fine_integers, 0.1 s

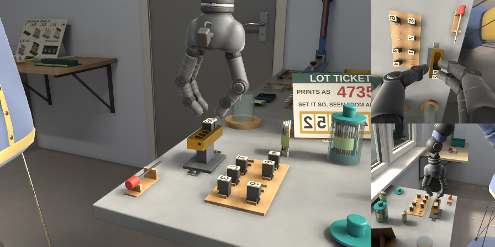R 605 88 132, -7 3 -100, -97 24 7, 19, tips 0 -22 176, 15 20 177, -15 20 178. Camera 669 -582 311, -16 94 -31, 99 16 -2
60513,8756,13204,19101,-24445,-993,1949,0,-2156,17598,1517,2049,17731,-1517,2036,17761

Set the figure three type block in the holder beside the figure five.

61076,5866,13041,13657,-27905,-1133,2146,0,-2325,17612,1517,2065,17772,-1517,2101,17864
